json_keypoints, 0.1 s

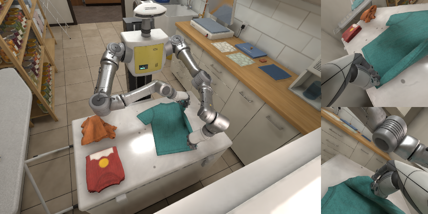R 504 95 97, 6 24 -97, 23 94 25, 0, tips 20 54 129, 26 63 135, 5 57 134, -11 56 132. L 762 32 54, 5 23 -97, 22 95 24, 0, tips 17 -42 135, 26 -54 136, 9 -56 136, -11 -51 132. Base. Camera 1039 -381 829, -58 33 -74, 41 91 9
{"right": {"points": [497.2, 66.6, 213.4, 501.8, 86.1, 94.7, 506.3, 104.9, 99.6], "thumb": [19.6, 54.0, 128.8], "index": [26.5, 63.2, 135.4], "middle": [5.1, 57.1, 133.9], "ring": [-10.9, 55.6, 131.6]}, "left": {"points": [755.7, 3.8, 170.3, 763.8, 41.1, 56.1, 759.4, 22.2, 51.4], "thumb": [17.0, -42.1, 135.5], "index": [25.8, -54.3, 135.8], "middle": [8.7, -55.7, 135.9], "ring": [-11.1, -51.1, 131.5]}, "base": [0.0, 0.0, 0.000]}

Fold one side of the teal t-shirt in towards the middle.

{"right": {"points": [495.7, 61.8, 212.8, 500.6, 82.9, 94.3, 505.2, 101.7, 99.6], "thumb": [22.5, 80.6, 111.6], "index": [21.4, 37.8, 123.8], "middle": [5.4, 46.9, 128.7], "ring": [-11.0, 56.2, 131.5]}, "left": {"points": [755.1, 2.0, 169.5, 763.6, 40.5, 55.7, 759.2, 21.6, 50.7], "thumb": [24.2, -90.9, 106.4], "index": [17.9, -28.4, 121.7], "middle": [4.9, -40.0, 127.1]}, "base": [0.0, 0.1, 0.000]}
